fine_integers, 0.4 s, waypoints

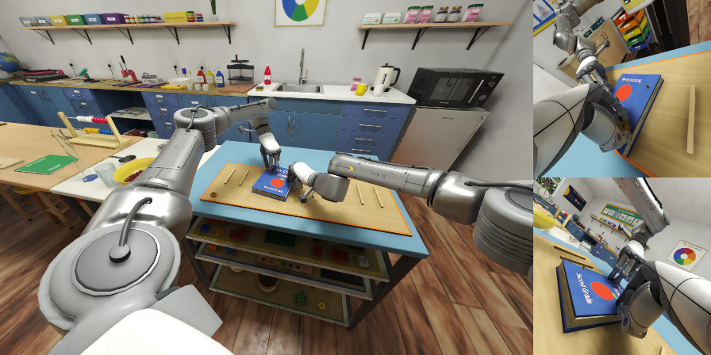R 633 347 41, 23 50 -83, 35 76 55, 0, tips 22 48 87, 18 54 135, 6 47 81, -11 36 72. L 658 470 48, 2 -1 -100, 31 95 0, 15, tips 16 -34 133, 26 -65 134, 6 -66 135, -11 -46 60. Base. Camera 122 56 489, 63 50 -59, 62 -78 0
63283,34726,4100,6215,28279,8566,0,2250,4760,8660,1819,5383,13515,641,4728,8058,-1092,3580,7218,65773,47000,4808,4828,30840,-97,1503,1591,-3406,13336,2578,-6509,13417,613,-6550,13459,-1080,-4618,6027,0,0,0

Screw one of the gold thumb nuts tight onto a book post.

63256,34851,3085,6212,28342,8417,0,2282,4764,8646,1879,5144,13437,638,4726,8070,-1094,3573,7217,65864,46900,4732,15834,27180,-22,0,1693,-5963,12381,2388,-5477,13048,617,-5354,12961,-1078,-4593,6054,3,-4,-5
